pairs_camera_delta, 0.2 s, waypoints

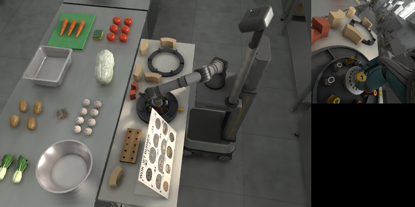R 9 -20 1786, -3 61 79, 50 -67 55, 21, tips 11 22 104, 18 55 105, 3 56 105. Base. Camera 1560, -1 -56 -83

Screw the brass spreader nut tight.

position x=+0 y=-1 z=-1 rotation rx=+0.4 ry=+10.3 rz=+14.4 grip=-16 thumb thumb_x=+2 thumb_y=+18 thumb_z=-6 index index_x=-1 index_y=-10 index_z=-3 middle middle_x=+1 middle_y=-5 middle_z=-2 | base forward=+0 left=-1 turn_left=+0.0
